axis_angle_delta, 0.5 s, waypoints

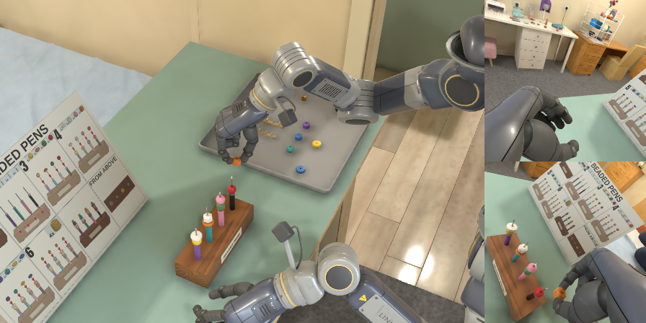R 521 -141 188, -1 0 -100, 97 24 -1, 5, tips 15 32 124, 16 60 126, 7 44 67, -9 41 60, -21 40 55. L 527 191 159, 73 -37 -57, -45 -89 0, 25, tips 15 -27 124, 21 -66 125, 4 -67 125, -12 -67 122, -27 -69 109. Base. Camera 393 808 1111, 9 -71 -70, -99 -12 0

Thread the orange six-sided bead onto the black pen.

right position: 0.6 1.2 -0.1; rotation: 0.60 -0.80 -0.02 0.3; gripper: 0.0; thumb: 0.1 0.5 -0.1; index: 0.0 -0.4 -0.2; middle: 0.0 0.0 0.0; ring: 0.0 0.0 0.0; little: 0.1 0.0 0.1
left position: 0.0 0.0 0.0; rotation: 0.79 -0.45 -0.41 0.1; gripper: 2.5; thumb: 0.0 0.0 0.0; index: 0.0 -0.1 0.0; middle: 0.0 0.0 0.0; ring: 0.0 0.0 0.0; little: 0.0 0.0 0.0
base: 0.0 0.0 0.0
